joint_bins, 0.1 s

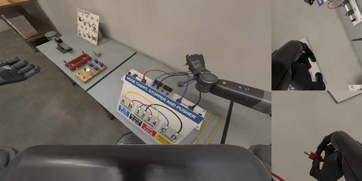R joints 60 73 -81 120 -19 -54 71, 533 -343 252, 70 -37 -61, 71 34 62, 2, tips 18 34 106, 19 57 108, 6 46 63, -10 43 55, -22 42 50. L joints 70 117 -80 114 2 40 7, 372 450 368, 96 -1 -27, 0 100 -5, 16, tips 17 -26 106, 17 -69 108, 6 -44 74, -10 -40 66, -21 -39 60. Torso joints 340. Base. Head 0 56. Camera 66 1 639, 55 0 -84, 0 -100 0

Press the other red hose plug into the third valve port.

128 128 127 130 124 130 125 0 128 128 128 128 128 128 128 128 128 128 128 128 128 128 128 128 128 128 128 128 128 128 41 128 128 128 128 128 128 128 128 128 128 128 128 128 128 128 128 128 128 128 128 128
